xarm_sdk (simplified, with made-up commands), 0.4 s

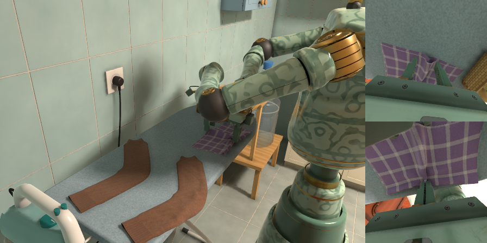R 314 113 901, 7 0 -100, -3 -100 0, 2. L 428 111 921, -3 -2 -100, 4 -100 2, 44. Base. Camera 18 1008 1416, 46 -77 -44, -85 -52 3
right.set_servo_cartesian([314.0, 113.2, 900.9, -180.0, -4.3, -1.9])
right.set_gripper_position(15)
left.set_servo_cartesian([427.9, 110.9, 921.3, 179.0, 2.0, 2.2])
left.set_gripper_position(343)
base.move(0.0, 0.0, 0.0)

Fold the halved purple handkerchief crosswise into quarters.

right.set_servo_cartesian([313.9, 113.5, 901.3, -180.0, -4.2, -1.9])
right.set_gripper_position(32)
left.set_servo_cartesian([424.7, 109.3, 907.2, 179.0, 2.0, 2.2])
base.move(0.0, 0.1, 0.0)
